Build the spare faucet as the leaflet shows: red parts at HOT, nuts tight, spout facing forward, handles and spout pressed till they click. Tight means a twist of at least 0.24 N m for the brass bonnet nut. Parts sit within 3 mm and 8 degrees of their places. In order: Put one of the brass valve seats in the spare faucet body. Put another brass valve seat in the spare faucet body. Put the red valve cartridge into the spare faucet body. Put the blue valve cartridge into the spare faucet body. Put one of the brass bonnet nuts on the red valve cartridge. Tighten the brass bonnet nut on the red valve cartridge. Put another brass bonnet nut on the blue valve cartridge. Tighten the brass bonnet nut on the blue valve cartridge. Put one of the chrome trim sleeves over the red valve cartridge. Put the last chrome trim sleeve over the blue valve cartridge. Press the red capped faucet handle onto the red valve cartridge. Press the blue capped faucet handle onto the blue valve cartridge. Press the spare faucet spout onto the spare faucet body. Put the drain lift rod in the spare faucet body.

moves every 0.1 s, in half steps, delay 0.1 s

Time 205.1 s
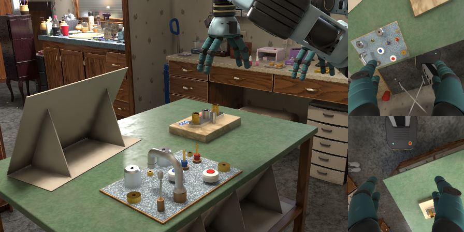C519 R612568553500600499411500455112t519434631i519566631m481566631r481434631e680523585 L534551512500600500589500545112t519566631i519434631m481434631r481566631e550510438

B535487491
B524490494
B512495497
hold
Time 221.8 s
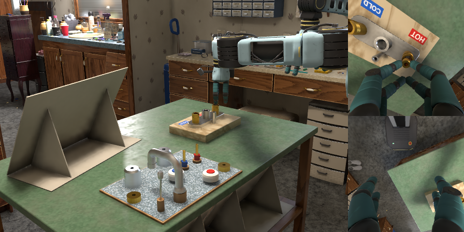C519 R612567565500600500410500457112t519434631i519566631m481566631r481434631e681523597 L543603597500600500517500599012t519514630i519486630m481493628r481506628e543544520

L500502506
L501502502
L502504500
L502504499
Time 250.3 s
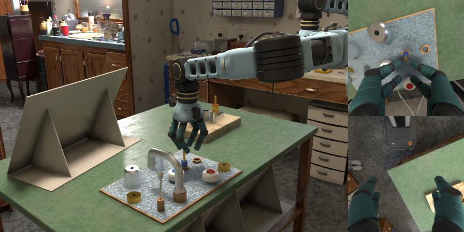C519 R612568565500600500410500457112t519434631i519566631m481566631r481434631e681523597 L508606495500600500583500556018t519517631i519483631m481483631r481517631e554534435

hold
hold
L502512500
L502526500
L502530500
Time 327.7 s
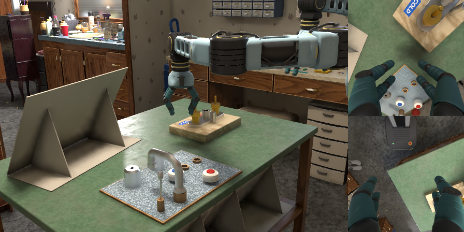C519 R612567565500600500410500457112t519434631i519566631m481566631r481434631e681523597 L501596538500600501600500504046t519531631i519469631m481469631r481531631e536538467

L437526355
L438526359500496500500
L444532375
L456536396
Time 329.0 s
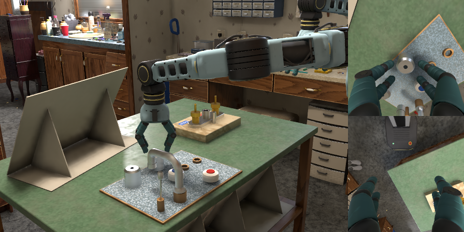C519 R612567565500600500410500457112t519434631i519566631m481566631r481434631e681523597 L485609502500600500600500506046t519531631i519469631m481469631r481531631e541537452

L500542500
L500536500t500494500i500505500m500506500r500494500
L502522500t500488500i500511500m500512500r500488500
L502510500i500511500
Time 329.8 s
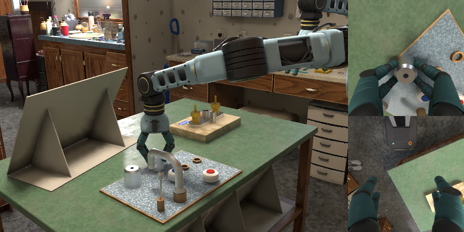C519 R612567565500600500410500457112t519434631i519566631m481566631r481434631e681523597 L484617502500600500600500506029t519523631i519477630m481477631r481522631e540538454

Li500515495m500517494
L504492499
L509470506
L516446520
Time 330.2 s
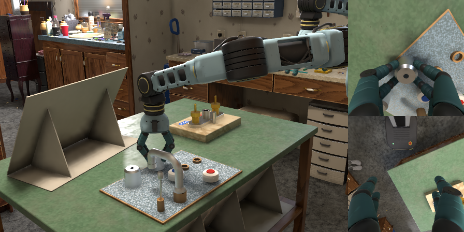C519 R612567565500600500410500457112t519434631i519566631m481566631r481434631e681523597 L484616502500600500600500506026t519521630i519479630m481479630r481521630e540538454

L531426551
L550422582
L564428607
L571440621
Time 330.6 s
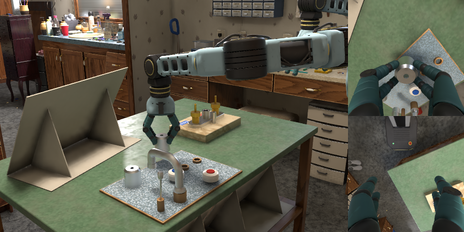C519 R612567565500600500410500457112t519434631i519566631m481566631r481434631e681523597 L490604512499600500600501506026t519521630i519479630m481479630r481521630e540537454

L574450625
L575454628
Re498502500 L575456628e477498585
L575456628500500500500e479494594
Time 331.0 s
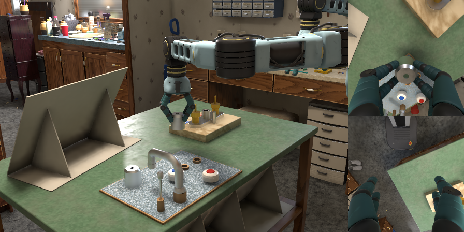C519 R612567565500600500410500457112t519434631i519566631m481566631r481434631e681523597 L502595535500600500600500506026t519521630i519479630m481479630r481521630e537538464

L575456628e483490601
L575456628e492490607
L575456628e499488613
L575456628e507484621
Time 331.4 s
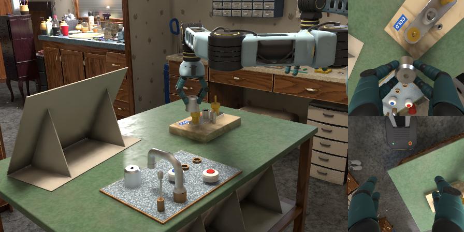C519 R612567565500600500410500457112t519434631i519566631m481566631r481434631e681523597 L515588558500600499600500506026t519521630i519479630m481479630r481521630e533537481

L577458628
L577462628
L576472626
L573490621
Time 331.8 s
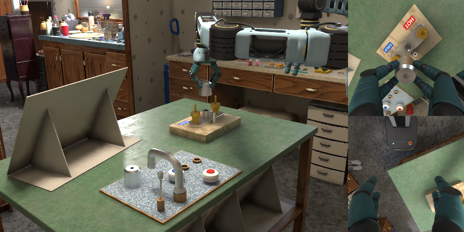C519 R612567565500600500410500457112t519434631i519566631m481566631r481434631e681523597 L528581581500600499600500506026t519521630i519479630m481479630r481521630e536534502

L560516597
L543536568
L524540537
L511532515
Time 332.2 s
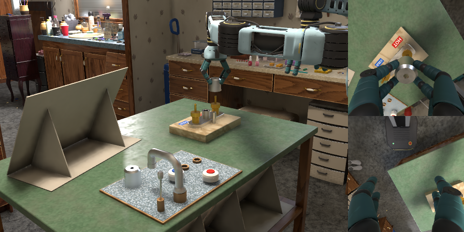C519 R612568565500600500410500457112t519434631i519566631m481566631r481434631e681523597 L538585598500600499600500506026t519521630i519479630m481479630r481521630e544534522

L503518503
L502510499
hold
hold
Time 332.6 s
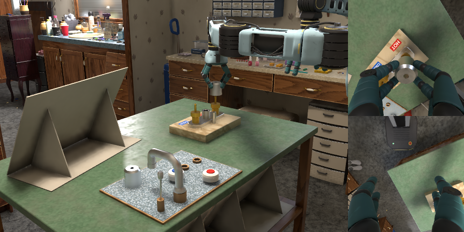C519 R612567565500600500410500457112t519434631i519566631m481566631r481434631e681523597 L538588599500600500600500506026t519521630i519479630m481479630r481521630e545536522

hold
hold
L501518496t499491498i501515495m501516494r501483494
L501538496
L501546496
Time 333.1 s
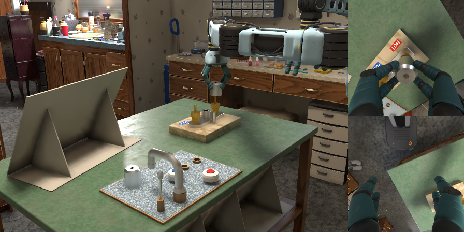C519 R612567565500600500410500457112t519434631i519566631m481566631r481434631e681523597 L538590599500600500600500506026t519521630i519479630m481479630r481521630e544537522

L500544498
L502538500
L502534499
L504528499
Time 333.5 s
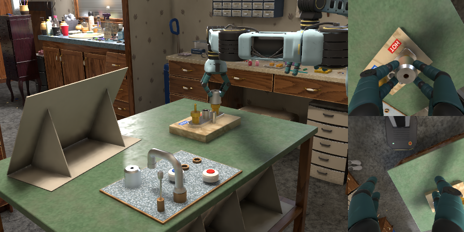C519 R612567565500600500410500457112t519434631i519566631m481566631r481434631e681523597 L538597598500600500600500506026t519521630i519479630m481479630r481521630e545539522

L502524499
L502524499
L502526499
L503528497
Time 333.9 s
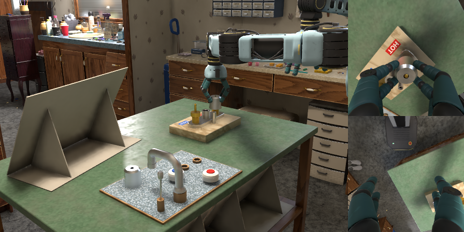C519 R612567565500600500410500457112t519434631i519566631m481566631r481434631e681523597 L538602599500600500600500506026t519521630i519479630m481479630r481521630e545542522

L503526497
L503518497
hold
hold
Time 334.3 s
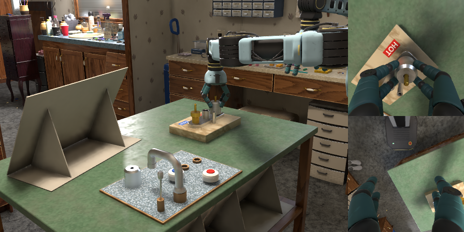C519 R612567565500600500410500457112t519434631i519566631m481566631r481434631e681523597 L538607598500600500600500506026t519521630i519479630m481479630r481521630e545543522

hold
Lt500495499i501507498m501508498r501491498
Lt500499500i500501500m500499500r500500499
Lt500502500i500498500m500498500r500502500
Lt500504500i500496500m500496500r500504500
L502498499t500506500i500494500m500495500r500506500
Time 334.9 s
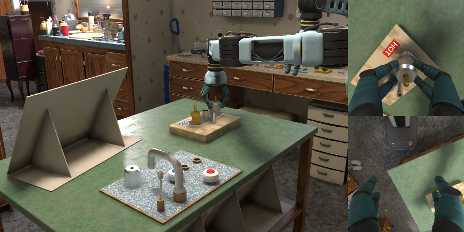C519 R612567565500600500410500457112t519434631i519566631m481566631r481434631e681523597 L538607598500600500600500506031t519524630i519477630m481476630r481524630e545544522

Lt499507500i500493500m500494500r500507500
Lt499505501i500495501r500505501
Lm500498501r500502501
hold
hold
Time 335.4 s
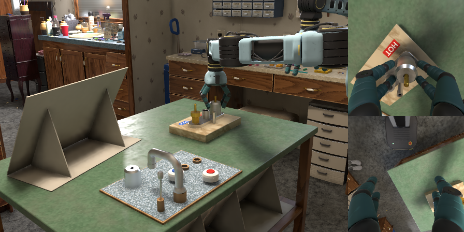C519 R612567565500600500410500457112t519434631i519566631m481566631r481434631e681523597 L538607598500600500600500506044t518531631i519470631m481470631r481530631e545544522

L504470499
L502440499
L499418489
L490420475500498500500
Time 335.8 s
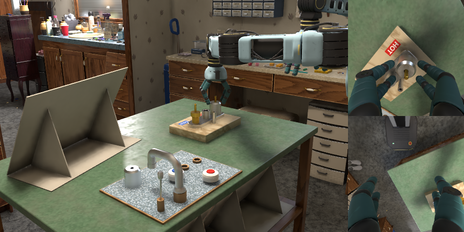C519 R612568565500600500410500457112t519434631i519566631m481566631r481434631e681523597 L538601598500600500600500506045t518531631i519470631m481470631r481530631e545542522

L469438441500492500500
L449460405500488500500t500501500i500499500m500498500r500502500
L434484376498486500500
L424500364498484500500
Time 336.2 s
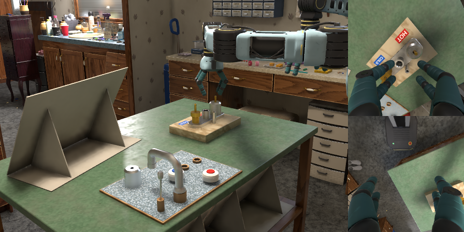C519 R612568565500600500410500457112t519434631i519566631m481566631r481434631e681524597 L532591587499600501599501511045t518531631i519470631m481470631r481530631e539538513

L424510360498484500500i500499500
L424512358498484500500
L424514358499484498500
L424514358499484498500
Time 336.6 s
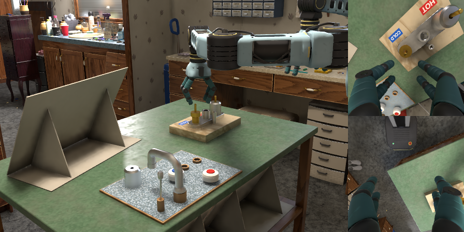C519 R612567565500600500410500457112t519434631i519566631m481566631r481434631e681524597 L518593563499600501598501520046t518531631i519469631m481469631r481531631e534538490

L422514357498484500500
L424514360498484500500
L424512360498482500500
L424512360498482500500
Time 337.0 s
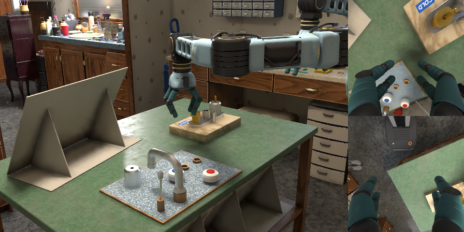C519 R612567565500600500410500457112t519434631i519566631m481566631r481434631e681524597 L504595538500600501596500530046t518531631i519469631m481469631r481531631e535538470

L424512360498484501500
L424512360500484502500
L424512360500484502500e520500453
Re496504499 L424512360500484500500e517504465
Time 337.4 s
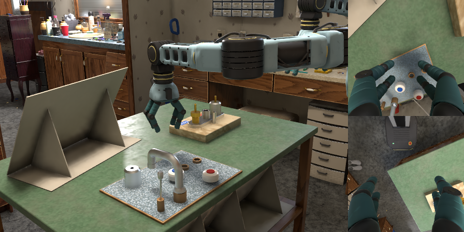C519 R612567565500600500410500457112t519434631i519566631m481566631r481434631e681524597 L488598510500600501591500540046t518531631i519469631m481469631r481531631e541537454

L423516361498484500500e512504478
L426520366498484501500e504502491
L435530381498486501500e499502506
L448536401500488502500e493504513
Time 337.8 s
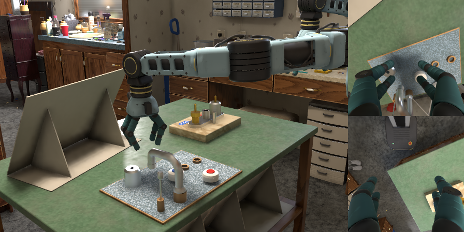C519 R612567565500600500410500457112t519434631i519566631m481566631r481434631e681524597 L476601489501600501588499548046t518531631i519469631m481469631r481531631e542537451

L467536434e492504515
L482532465e492504515
L495522486e495504511
L499510496e496504507
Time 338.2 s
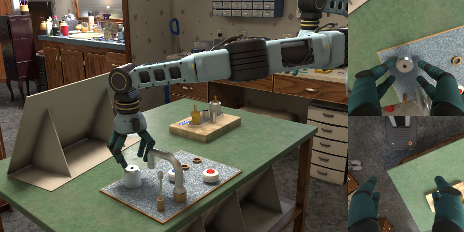C519 R612567565500600500410500457112t519434631i519566631m481566631r481434631e681524597 L469608478501600501586499552046t518531631i519469631m481469631r481531631e541538453

L502502500
hold
hold
L502516500
L502534500
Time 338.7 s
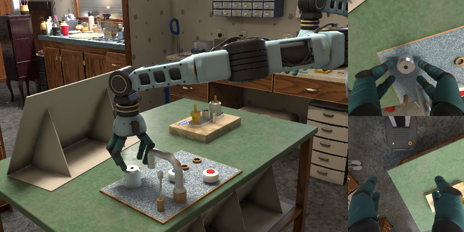C519 R612567565500600500410500457112t519434631i519566631m481566631r481434631e681524597 L469609477500600501586500552046t518531631i519469631m481469631r481531631e541538453

L502542500
L502536499498498501500t500494500i500506500m500506500r500494500
L502522499t500488500i500512500m500512500r500488500
L502510499t500498500i500502500m500503500r500498500
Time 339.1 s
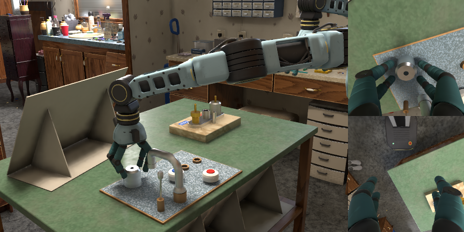C519 R612567565500600500410500457112t519434631i519566631m481566631r481434631e681524597 L469615478500600500586500552044t518530631i519470631m481470631r481531631e540539456

Lt500494498i500509498m500510498r500490498
Lt500490497i500516495m500516495r500484495
Lt500485496i500521493m500521493r500479493
hold
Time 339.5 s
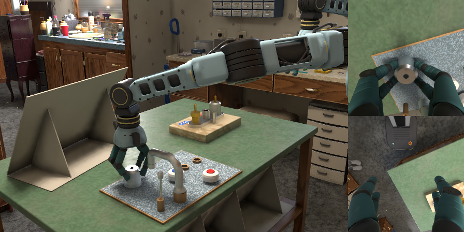C519 R612567565500600500410500457112t519434631i519566631m481566631r481434631e681524597 L469617478500600499585501552027t518522630i519478630m481478631r481522631e540539456

Lt500490497i500515495m500516494r500484495
L506492501t500493498i500513496m500513496r500488496
L510472511
L517450525
L535436560r500487496
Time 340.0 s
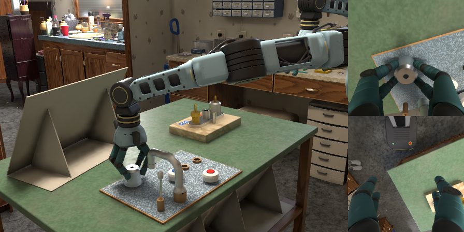C519 R612567565500600500410500457112t519434631i519566631m481566631r481434631e681524597 L469616478500600499585501552027t519522630i519478630m481478631r481522631e540539455

L551434593t500491497i500515495m500515495r500485495
L563442619t500490497i500516495m500517494r500483494
L569452630t500488496i500518493m500519493r500481493
L572458635
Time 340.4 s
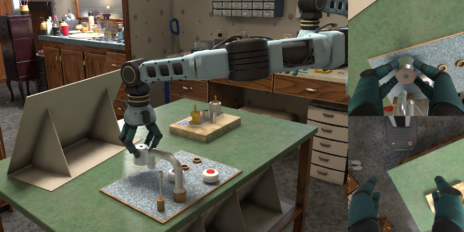C519 R612567565500600500410500457112t519434631i519566631m481566631r481434631e681524597 L478604495499600499585501552027t519522630i519478630m481478631r481522630e541537453

L574462636502498499500
L574462636i500518494
L574462634
L574460634
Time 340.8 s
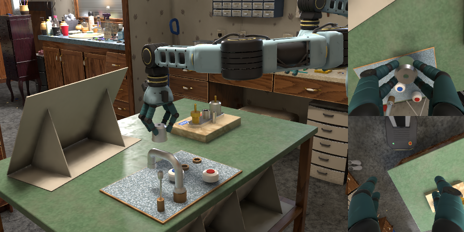C519 R612567565500600500410500457112t519434631i519566631m481566631r481434631e681524597 L488598516499600500585501553027t519521630i519478630m481478631r481522630e539538458

Re498502500 L572460635t499493498i500512496m500513496r500487496e478496581
Re497492497 L572462635e477492591
L572460633e484488599
L573460631t500491498i500515496m500515495r500485496
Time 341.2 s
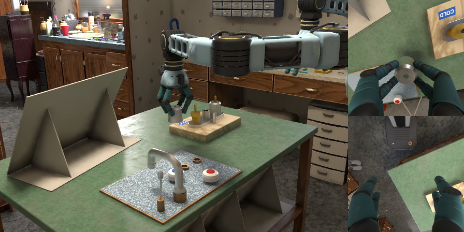C519 R612567565500600500410500457112t519434631i519566631m481566631r481434631e681524597 L501592540500600500585500553027t519522630i519478630m481478631r481522630e535537471

L571462629t500493498i500513496m500513495r500487496
L565474619502498500500m500513496
L557486603
L542502572t500492498m500514496r500486496
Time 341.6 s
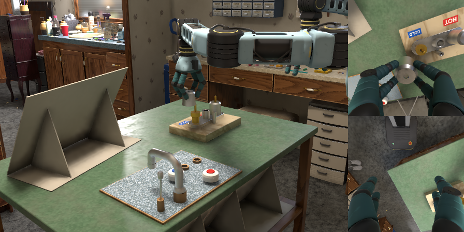C519 R612568565500600500410500457112t519434631i519566631m481566631r481434631e681523597 L514585566500600500584500554027t519522630i519478630m481478631r481522631e534536494

L527514542t500490497i500515495m500516495r500484495
L512514517t500489497i500517494m500518494r500482494
L507508506t500492498i500512496m500513496r500487496
hold
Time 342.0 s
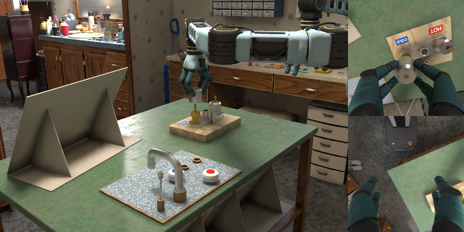C519 R612567565500600500410500457112t519434631i519566631m481566631r481434631e681523597 L518587573500600500584500554027t519522630i519478630m481478631r481522631e535536498

hold
hold
hold
hold
L500518498
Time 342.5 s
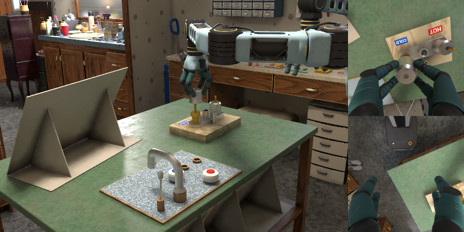C519 R612567565500600500410500457112t519434631i519566631m481566631r481434631e681523597 L518588574500600500584500554027t519522630i519478630m481478631r481522631e535536499

L499538496
L499548496
L500544498
L502540500i501513496m501513496r501487496
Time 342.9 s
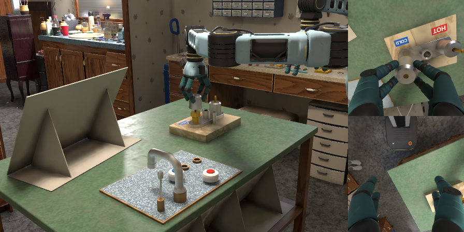C519 R612567565500600500410500457112t519434631i519566631m481566631r481434631e681523597 L517594573500600500584500554027t519522630i519478630m481478631r481522631e535538498

L504536501i501513496m501513496r501487496
L502530499i501513496m501513496r501487496
L502524499i501513496m501513496r501487496
L502524499
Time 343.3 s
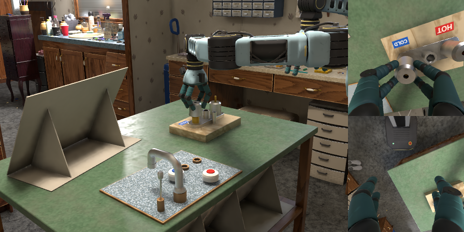C519 R612567565500600500410500457112t519434631i519566631m481566631r481434631e681523597 L517601574500600500584500554027t519522630i519478630m481478631r481522631e535540499

L505526497
L505528497
L502524499
L502516499
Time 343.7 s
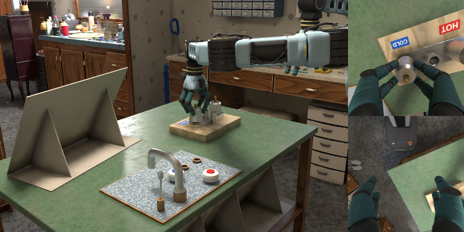C519 R612567565500600500410500457112t519434631i519566631m481566631r481434631e681523597 L517606573500600500584500554027t519522630i519478630m481478631r481522631e535542499

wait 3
Lt499494498i501510497m501510497r501490497
Lt500498499i500503499m500503499r500497499
Lt500501500i500499500m500499500r500501500
Lt500503500i500497500m500497500r500503500
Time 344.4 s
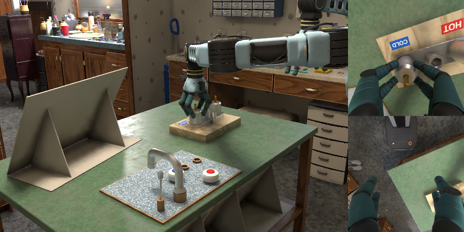C519 R612567565500600500410500457112t519434631i519566631m481566631r481434631e681523597 L517607573500600500584500554029t519523630i519478630m481477631r481523631e535543499

Lt500505500i500495500m500495500r500505500
Lt500507500i500493500m500493500r500507500
Lm500495500r500505500
Lt500502500i500497500
